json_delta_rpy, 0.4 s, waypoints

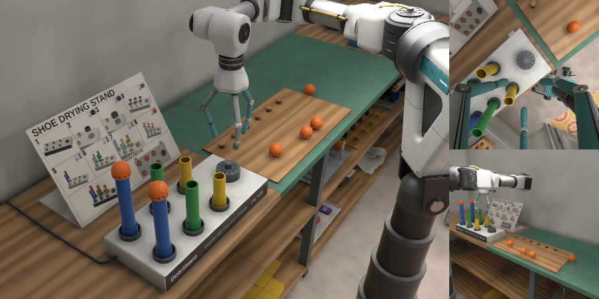R 435 -226 1057, -2 2 -100, -92 40 2, 73, tips 0 -43 200, 37 22 200, -37 22 199. Base. Camera 578 773 1742, -10 -80 -58, -99 12 1

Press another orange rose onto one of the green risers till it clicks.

{"arm": {"position": {"x": -98.1, "y": -115.8, "z": -58.9}, "rotation": {"roll": -0.6, "pitch": -0.5, "yaw": 0.0}, "thumb": {"thumb_x": 0.0, "thumb_y": -0.2, "thumb_z": 0.0}, "index": {"index_x": 0.3, "index_y": 0.2, "index_z": 0.0}, "middle": {"middle_x": -0.5, "middle_y": -0.3, "middle_z": 0.0}}}
